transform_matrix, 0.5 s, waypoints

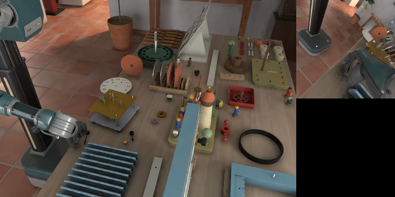R 466 -376 830, 0 -1 -100, -29 96 -1, 31, tips 15 24 124, 24 70 125, 6 70 125, -10 40 66, -22 39 60. Base. Camera 952 -994 1622, -21 76 -62, 97 25 -2
matrix: -0.957 -0.289 0.002 0.466 -0.289 0.957 -0.006 -0.376 0.000 -0.006 -1.000 0.830; gripper: 0.031; thumb: 0.015 0.024 0.124; index: 0.024 0.070 0.125; middle: 0.006 0.070 0.125; ring: -0.010 0.040 0.066; little: -0.022 0.039 0.060
base: 0.000 0.000 0.000

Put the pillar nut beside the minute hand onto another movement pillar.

matrix: -0.957 -0.289 -0.003 0.466 -0.289 0.957 -0.001 -0.374 0.003 0.000 -1.000 0.816; gripper: 0.016; thumb: 0.015 0.032 0.124; index: 0.024 0.062 0.125; middle: 0.006 0.062 0.125; little: -0.021 0.040 0.060
